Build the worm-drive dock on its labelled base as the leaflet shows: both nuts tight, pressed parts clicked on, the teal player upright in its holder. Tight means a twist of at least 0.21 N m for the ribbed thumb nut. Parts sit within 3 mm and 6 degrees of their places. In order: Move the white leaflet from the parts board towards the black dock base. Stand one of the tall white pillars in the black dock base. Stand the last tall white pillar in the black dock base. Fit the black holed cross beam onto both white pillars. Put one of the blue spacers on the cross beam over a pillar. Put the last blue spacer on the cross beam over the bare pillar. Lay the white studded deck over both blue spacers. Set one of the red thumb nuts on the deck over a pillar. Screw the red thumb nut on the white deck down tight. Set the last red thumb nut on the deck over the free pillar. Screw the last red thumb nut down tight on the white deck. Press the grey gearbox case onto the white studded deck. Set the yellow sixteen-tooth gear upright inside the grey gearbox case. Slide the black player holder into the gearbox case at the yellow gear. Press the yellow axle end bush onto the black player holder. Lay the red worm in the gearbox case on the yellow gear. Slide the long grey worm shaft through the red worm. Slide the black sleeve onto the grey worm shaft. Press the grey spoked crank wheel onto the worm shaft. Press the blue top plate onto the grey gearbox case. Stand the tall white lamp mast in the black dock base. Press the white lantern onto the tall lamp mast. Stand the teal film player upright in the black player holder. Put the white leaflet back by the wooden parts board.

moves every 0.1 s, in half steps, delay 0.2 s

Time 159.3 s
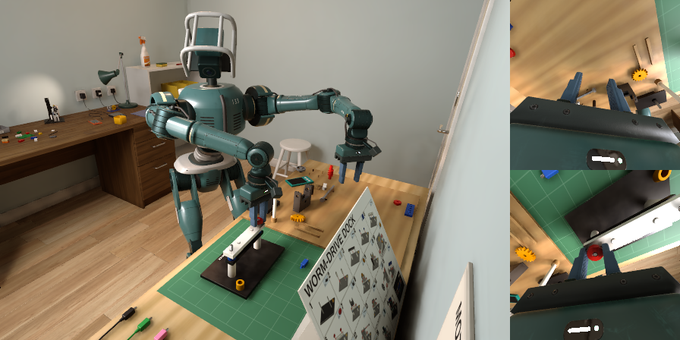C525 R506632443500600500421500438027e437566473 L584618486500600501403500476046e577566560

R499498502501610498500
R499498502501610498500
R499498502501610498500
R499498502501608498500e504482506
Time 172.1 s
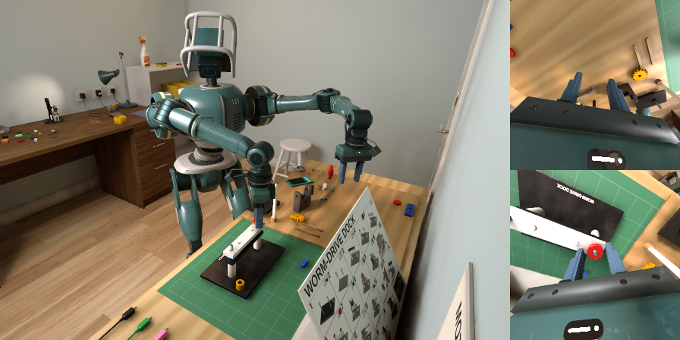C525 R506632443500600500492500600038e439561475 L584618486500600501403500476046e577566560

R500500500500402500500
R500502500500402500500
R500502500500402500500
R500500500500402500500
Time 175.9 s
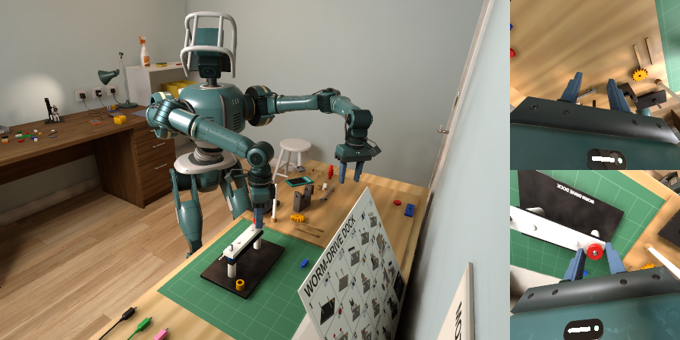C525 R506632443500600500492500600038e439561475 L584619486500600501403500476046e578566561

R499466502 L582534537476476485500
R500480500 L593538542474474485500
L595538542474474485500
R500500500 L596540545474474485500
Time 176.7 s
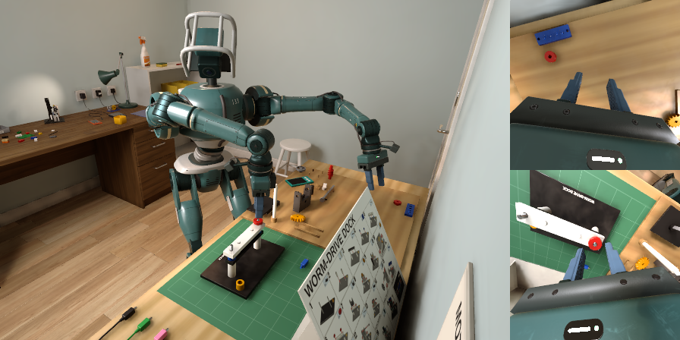C525 R506623443500600500492500600038e438557476 L618632502524593472417505445046e588575589

L587530541476476485500
L567524533481482490500
L543516521488488493500
L522506509495494496500
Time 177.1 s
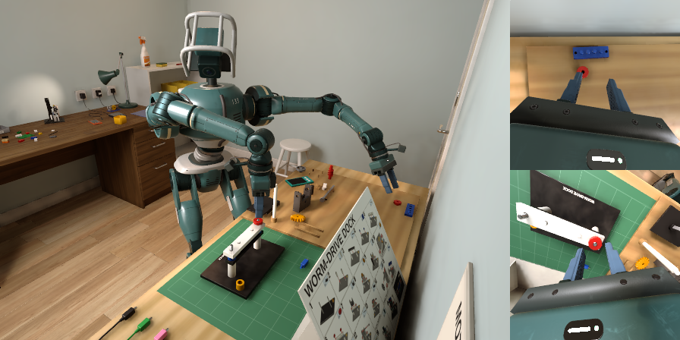C525 R506623443500600500492500600038e439556476 L639640511541583461429502429046e589579600

L507500503499498497500
hold
hold
hold
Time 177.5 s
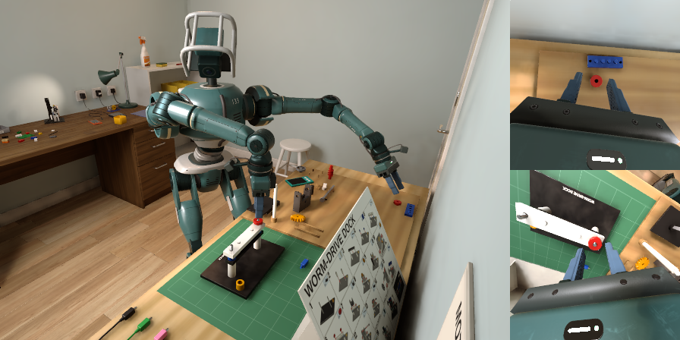C525 R506623444500600500492500600038e439557476 L645642514546579459433500426046e588581602

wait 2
L499516493
L499532487
L502540486
L505538489
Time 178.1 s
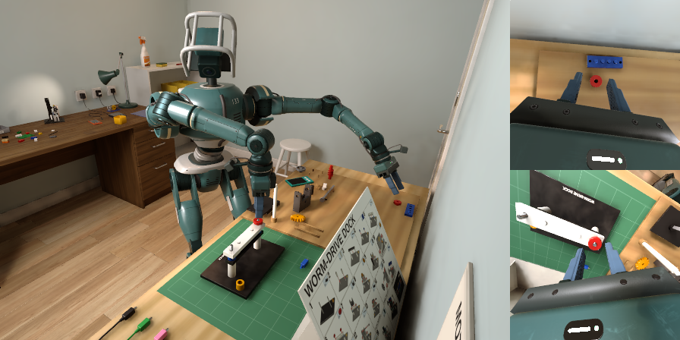C525 R506623444500600500492500600038e439557476 L645643514546579459433500425046e589581602

L504536491
L505530493
L503518497
hold
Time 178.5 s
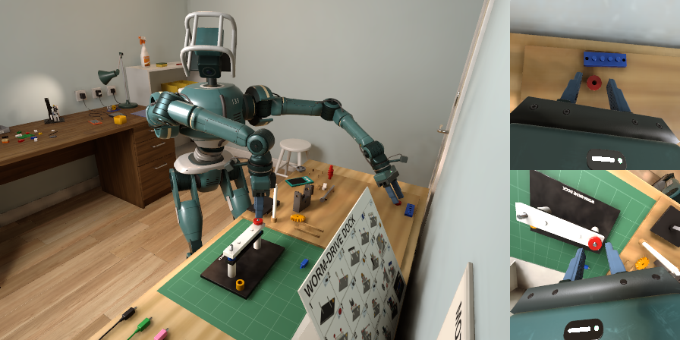C525 R506623444500600500492500600038e439557476 L646652511546579459433500425046e589584597

hold
L500498500497500501460
L500498500497500501460
L500500500500500500460
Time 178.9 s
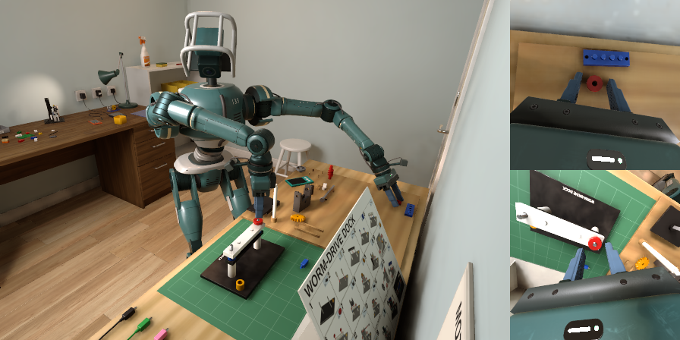C525 R506623444500600500492500600038e439557476 L646654511546579459433500426046e588585596

L500500500500500500464
hold
hold
hold
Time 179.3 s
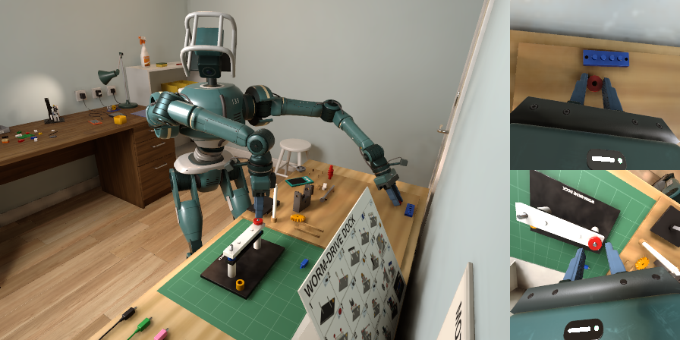C525 R506623443500600500492500600038e439557476 L646654511546579458433499426026e588585596

hold
R500484500 L500484500
R500468500 L500468500
R500464500 L500454500
R500470500 L500450500
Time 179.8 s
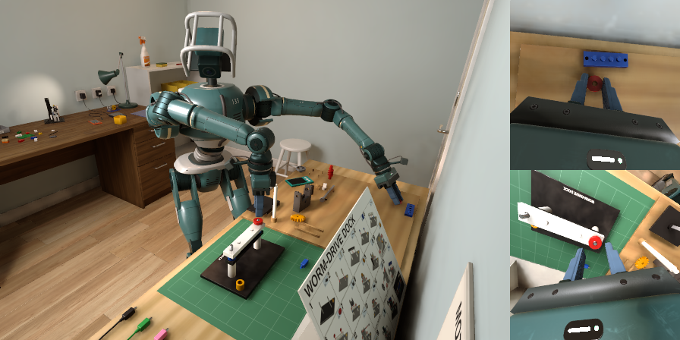C525 R506621443500600500492500600038e439556476 L646651511546578458433499425026e589585596

R500482500 L500454500
L500466500
Re500502500 L501482498e500488500
L501494498
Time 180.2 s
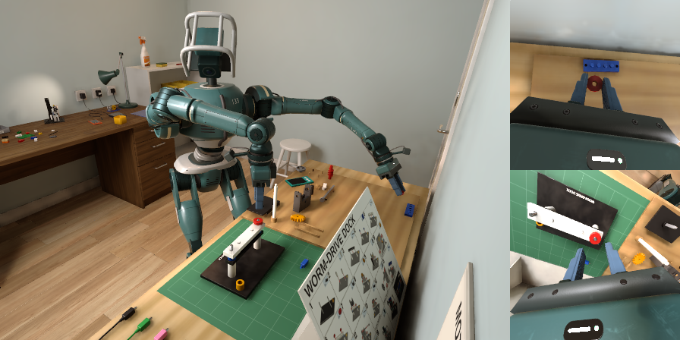C525 R506616443500600500492500600038e439554477 L646641511546579458433499426026e589582599

hold
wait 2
B500499501
B501496502
B502493504
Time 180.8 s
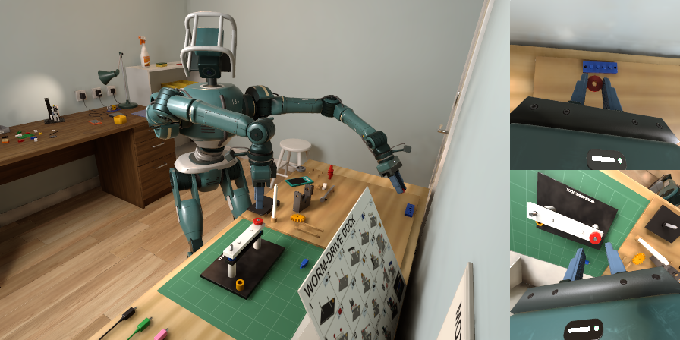C525 R506616443500600500492500600038e439554477 L646640511546579458433499426026e589580599

B503490506
B503488507
B504485509
B505483510
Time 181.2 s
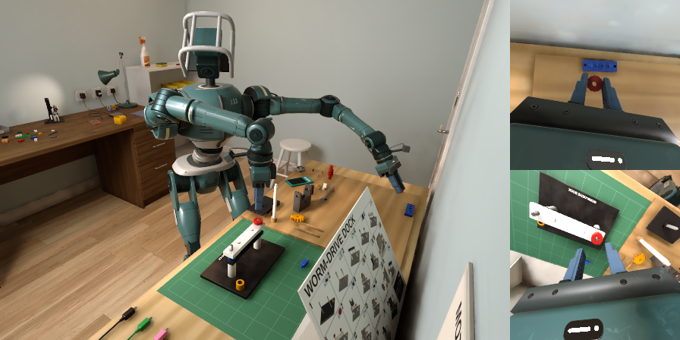C525 R505616442500600500491500600038e438554475 L645640511546579459434499425026e586580599

B506480512
B506478513
B506476515
B507474516
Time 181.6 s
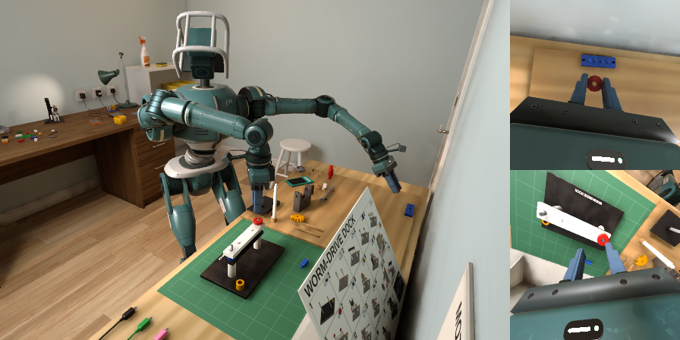C525 R504616438500600500488500599038e435554469 L641640511547579460436499423026e580580597

B508472517
B509470518
B509468519
B509467520
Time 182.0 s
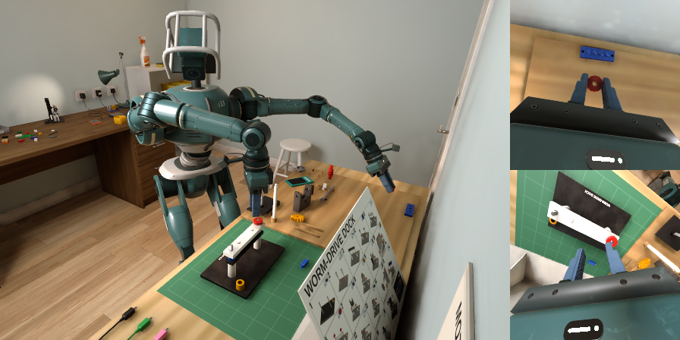C525 R502616432500600500482500598038e432554458 L635640512549579463441499419026e568580594

B510466521
B511464522
B511463523
L498500499503500499500 B511462523
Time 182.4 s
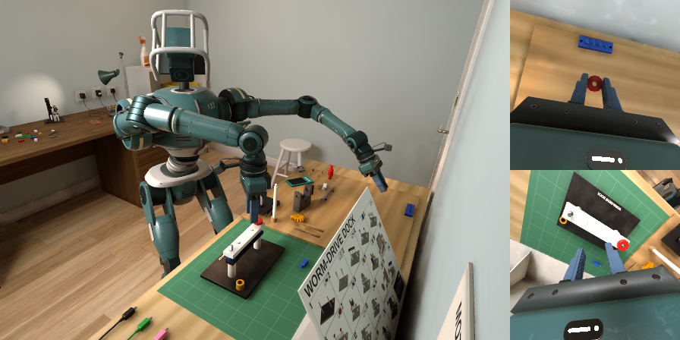C525 R501616425500600500477500597038e429554449 L629640513551579466445499416026e559580592

B511462523
L500500500500500500500 B511462523
B511461524
B511461524
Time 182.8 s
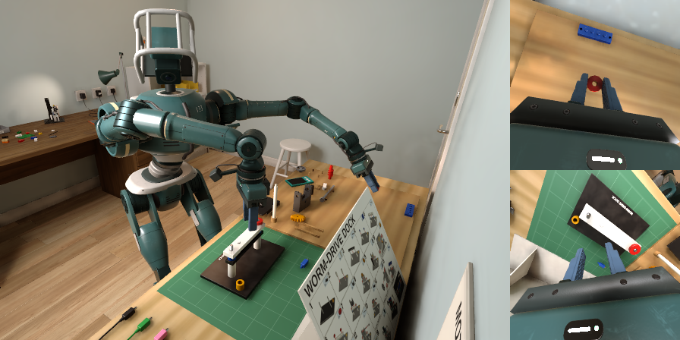C525 R499616417500600500470500595038e426554435 L621640513554579470452500413026e546580586

B511461524
B511462523
B511462523
B511463522
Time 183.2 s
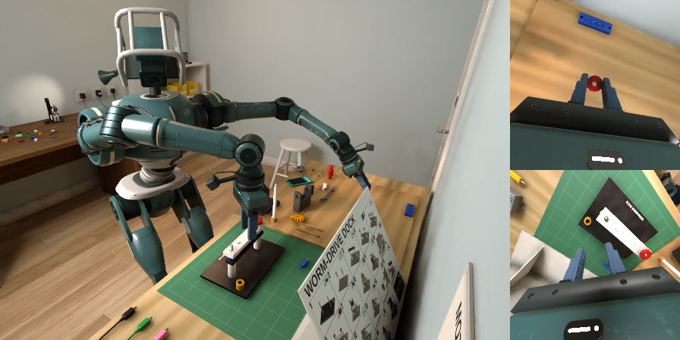C525 R498616408500600500463500593038e424554421 L613640513556579474458500409026e532580581

B510464522
B510465521
B510466521
B509468520
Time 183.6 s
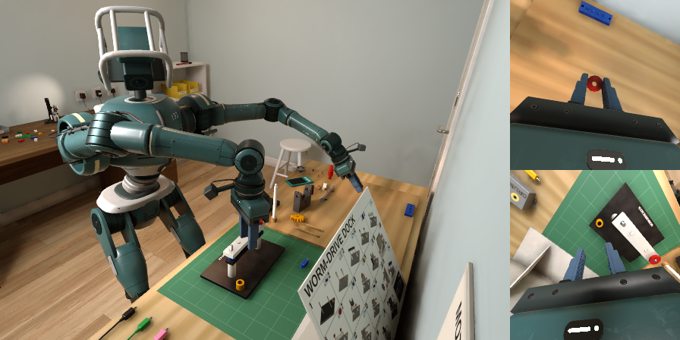C525 R498616399500600500457500590038e424554407 L605640512558579478465500406026e520580574

B508469519
R499500502 B508471517
B508473516
B507475515
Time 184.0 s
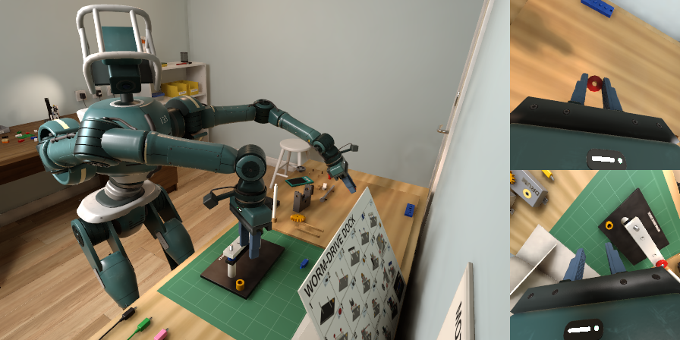C525 R499616391500600500451500587038e424554392 L597640511559579482471500404026e507580566

B506477514
B506479513
B505482511
B504484510
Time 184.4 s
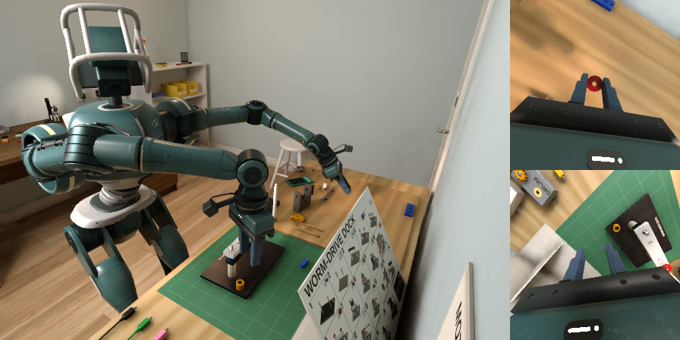C525 R499616386500600500447500585038e424554385 L593640510560579484475500403026e501580562

B504487508
B503489506
B502492505
B501495503
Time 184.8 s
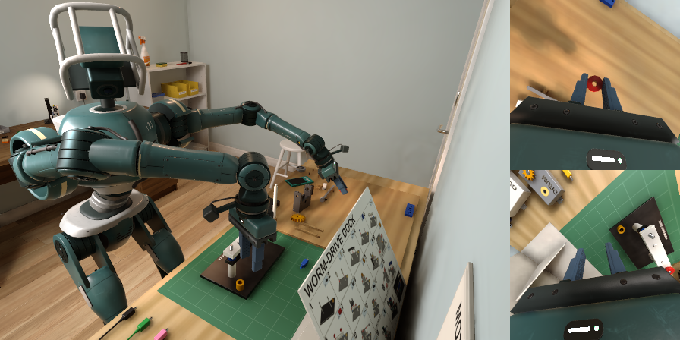C525 R500616382500600500444500583038e425554378 L589640509560579486478500402026e496580558

hold
hold
L489482489500512500500
L475464476500524500500
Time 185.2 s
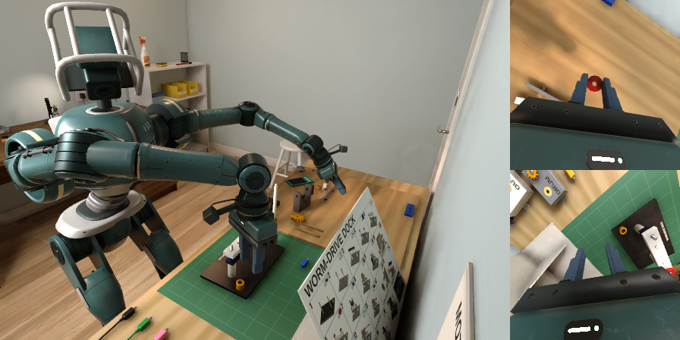C525 R500616381500600500444500583038e425554377 L589640509560579487479500402026e495580557

L455454457500530500500
L436454440500532500500
L426460429500530500500
L420466427499528502500
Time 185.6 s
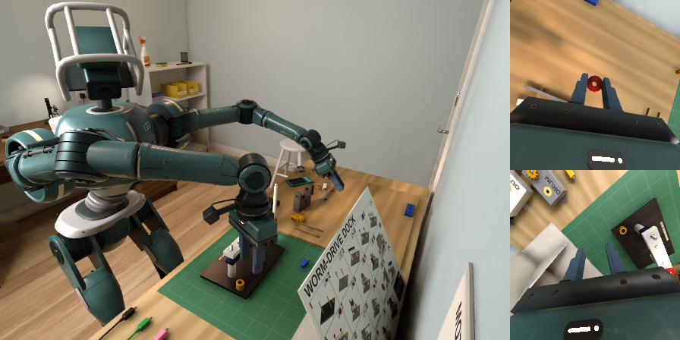C525 R500616381500600500444500583038e425554377 L581632502557579476462500408026e492578562

L418472426499524502500
L417474424500522500500e497488503
L417478424500522500500
L418480426499520502500
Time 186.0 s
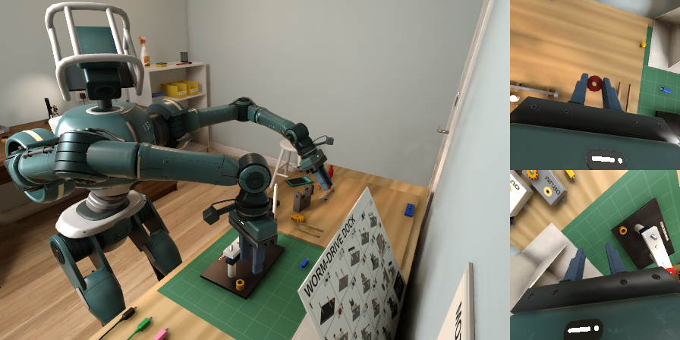C525 R500616381500600500444500583038e425554377 L566626488552579466446500416026e490578564

L416484425499520502500
L416486425500520500500
L416488425500520500500e517484470
L416490425499520502500
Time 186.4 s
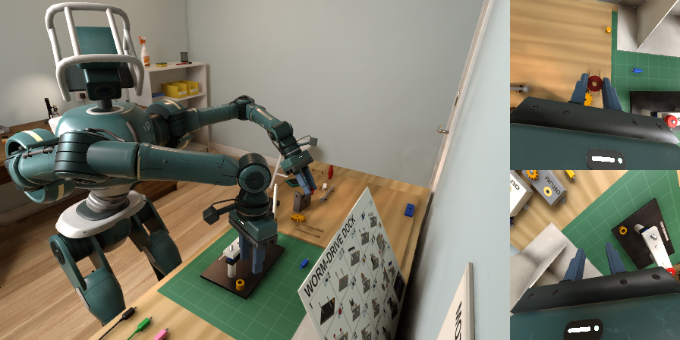C525 R500616381500600500444500583038e425554377 L547621471546578459433500426026e492576562

L416488425499520502500
L416490425500520500500
L415494425500520500500
L415496425500520500500
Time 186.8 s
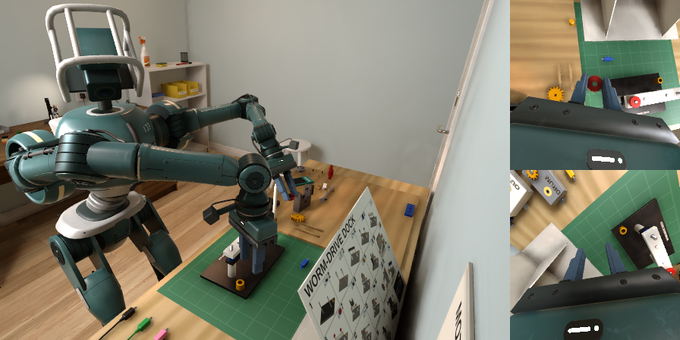C525 R500616381500600500444500583038e425554377 L526618452538579451422500438026e497572552

L416496425500522500500e524482434
L416498425500524500500e520480426
L415502425500526500500e519486425
L414506427499530502500e514496426
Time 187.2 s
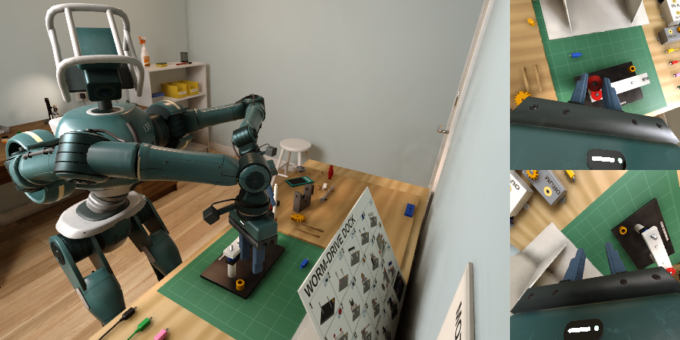C525 R500616381500600500444500583038e425554377 L510617438532579447414500449026e501570541

L421512434499538502500e509502437
L435522444500542500500
L461532468500528500500
L487534490
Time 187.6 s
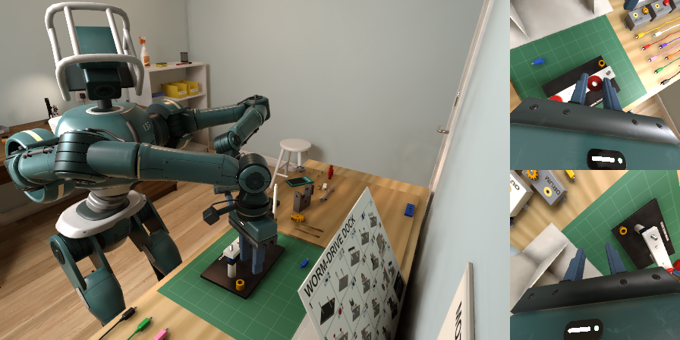C525 R500616381500600500444500583038e425554377 L491619422518579441404500471026e504568525

L500522500
hold
L500500500500500500500
L500500500
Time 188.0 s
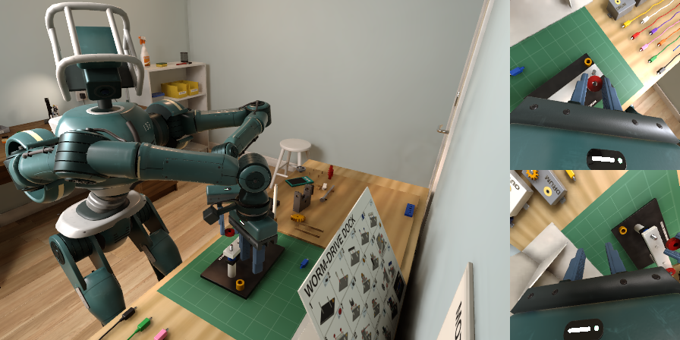C525 R500616381500600500444500583038e425554377 L486625418510579439401500483026e505572521

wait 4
L503500488
L506502476
L506504470
L507504473499500497500
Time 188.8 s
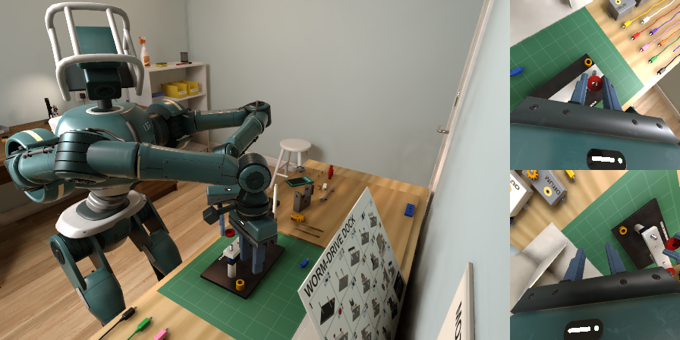C525 R500616381500600500444500583038e425554377 L487625417510579439401500483026e505572520

L503508482
L501514494
L501516498
L502514501
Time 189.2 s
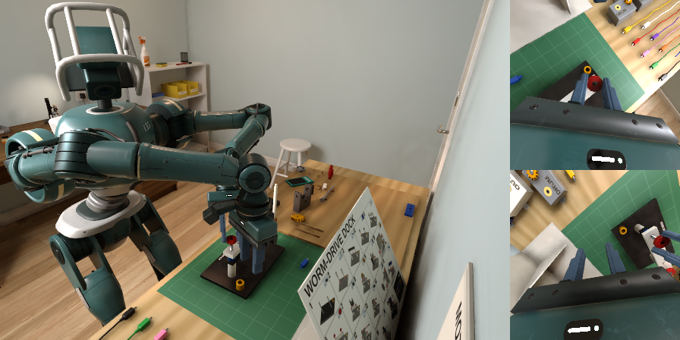C525 R500616381500600500444500583038e425554377 L488626411511579439401501483026e505573515

hold
L500502500
hold
hold
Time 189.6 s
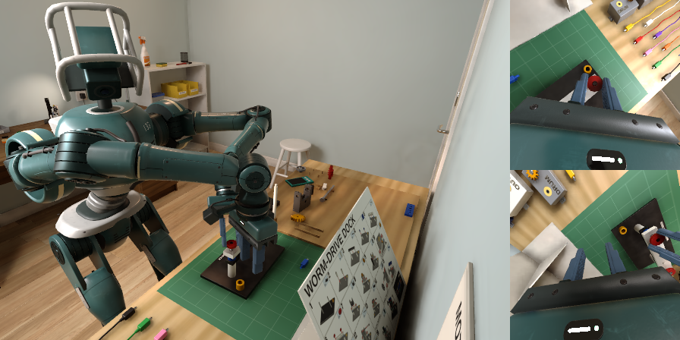C525 R500616381500600500444500583038e425554377 L488629411511579439401501483026e506574515

L500504500
L500506500
L500508500
L500508500e500494500
L500506500e500494500
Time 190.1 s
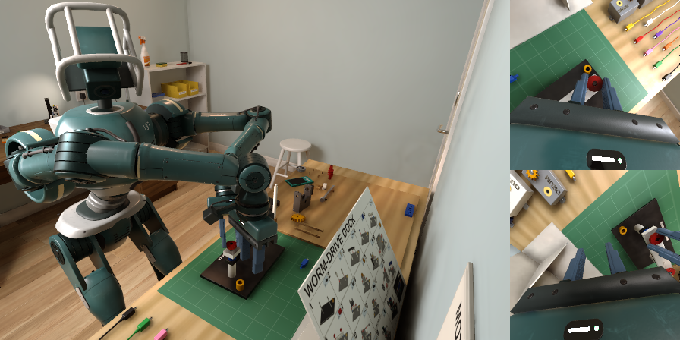C525 R500616381500600500444500583038e425554377 L488630411511579439401501483026e506575514

hold
hold
R488494493 L500506500500500500512
R472486484 L500506500504500500500
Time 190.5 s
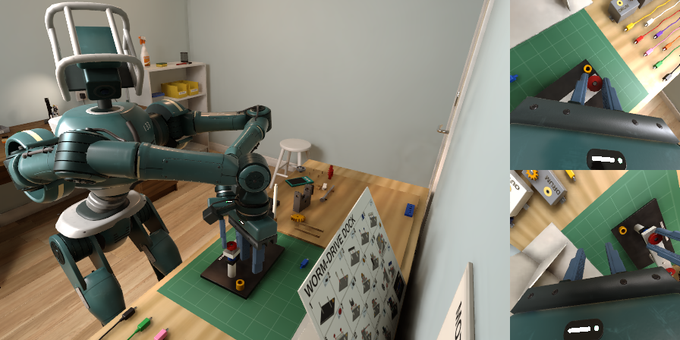C525 R500616381500600500444500583038e425554377 L488630411511578439401501483026e505574514

R454476470 L500508500516500503500
R439468463 L500502500526500505500
R428462459 L498502504533500505500
R427462458 L500500504534500506500
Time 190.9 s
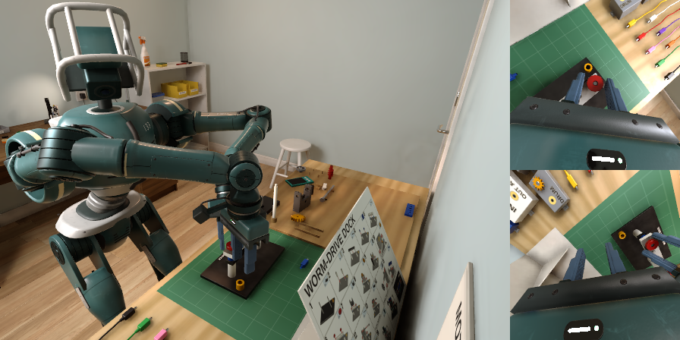C525 R494613377500600499444501583038e419550372 L488631411510582443401501483038e505573512

R431466458 L501500503534500506500
R436470462 L499500502534500506500
R452476471 L498502504534500506500
R471484481 L500502504533500505500
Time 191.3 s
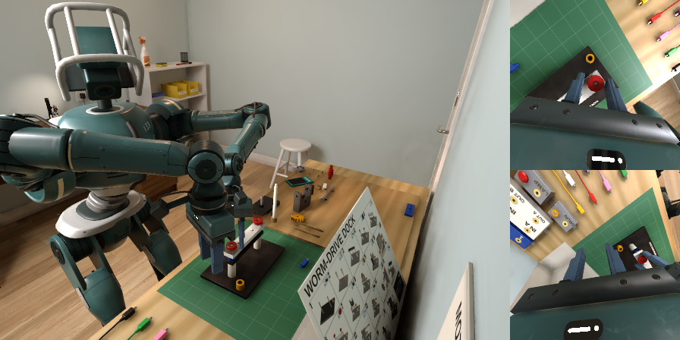C525 R477604367501600499444501583038e399543362 L488632412506595469401500483038e502568499

R488492493 L501502503533500505500
R496498498 L501500503533500505500
L499500502520500504500
hold
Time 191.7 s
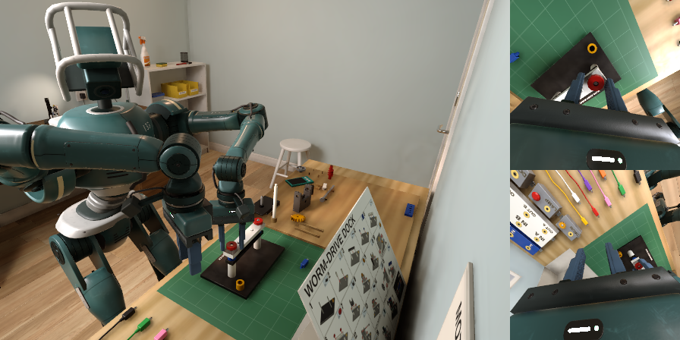C525 R471601364501600499444501583038e396542360 L488632412502600491401500484038e500567490

hold
hold
L500500500
hold
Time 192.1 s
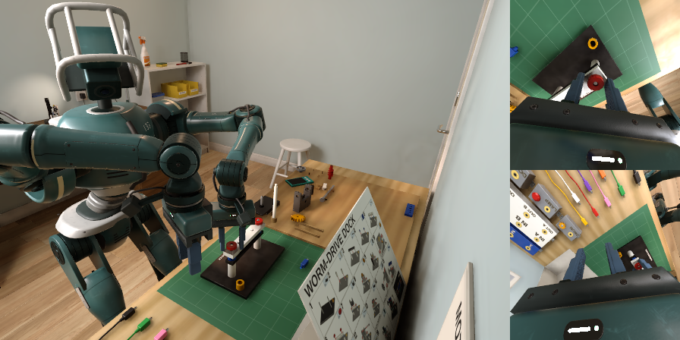C525 R471601364500600499444501583038e396542360 L488632413500600500401500484038e498567486

hold
hold
L498500499501500498484
hold
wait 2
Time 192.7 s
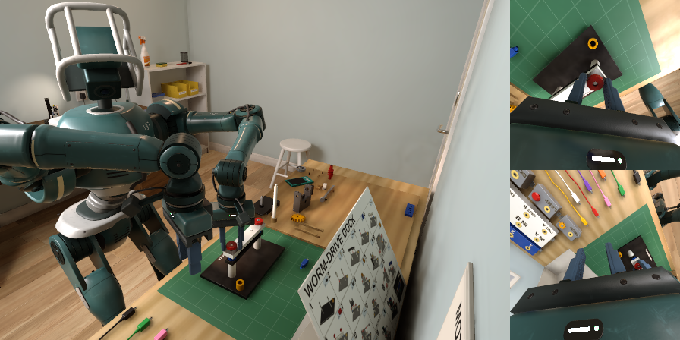C525 R471601364500600499444501583038e396542360 L488632413501600500401501484028e498567486

hold
L500502500500500500494
L500504500500506500500
L500504500500542500500
L500504500500580500500
L500504500500596500500
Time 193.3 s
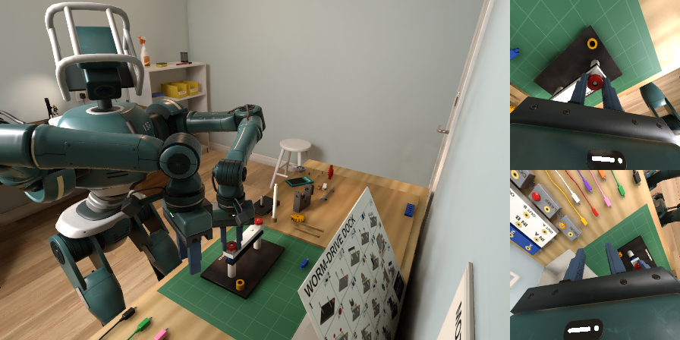C525 R471601364500600499444501583038e396542360 L488632413501600500401501490026e498567486

L500504500502600501500
L500504500502602501500e500502500
L500504500500602500500
L500504500500600500500
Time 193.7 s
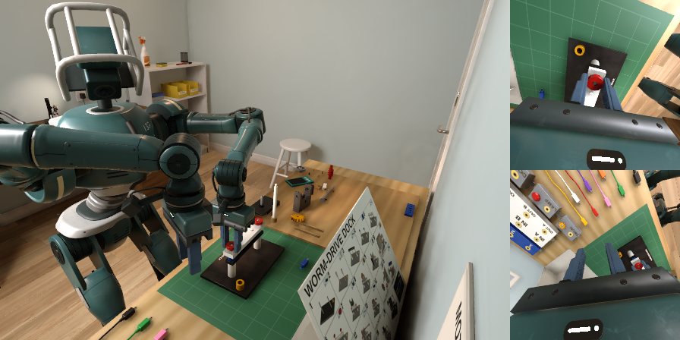C525 R471601364500600499444501583038e396542360 L488632413500600500418500557026e498569486

L500504500502600501500
L500504500500602500500
L500504500500602500500
L500504500502600501500
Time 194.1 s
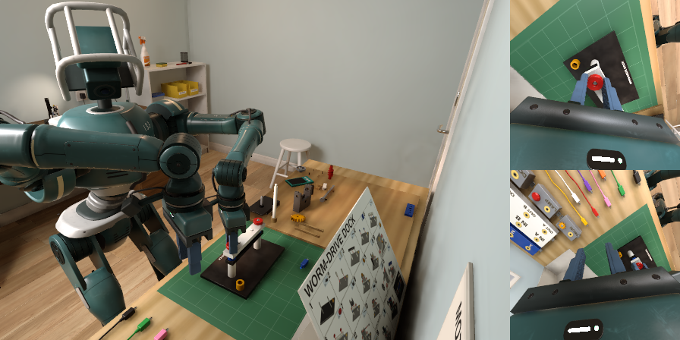C525 R471601364500600499444501583038e396542360 L488632413501600500490500599026e499571486

L500502500502600501500
L500502500500602500500
L500502500500602500500
L500502500503600499500
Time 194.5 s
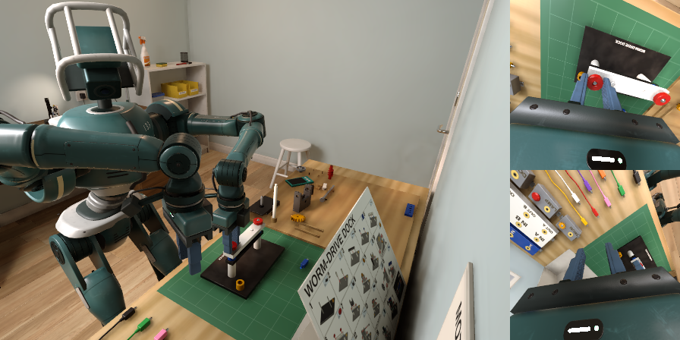C525 R471601364500600499444501583038e396542360 L488632413500600500561500579026e499573487

L500502500501592498512
L500502500500558500500
hold
hold
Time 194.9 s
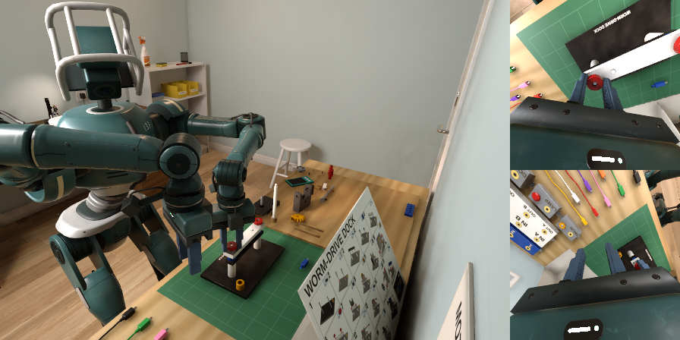C525 R471601364500600499444501583038e396542360 L488632413500600500595500531033e499574487

hold
hold
L500500500500454500500e499490502
L500500500500408500500
L500500500500392500500
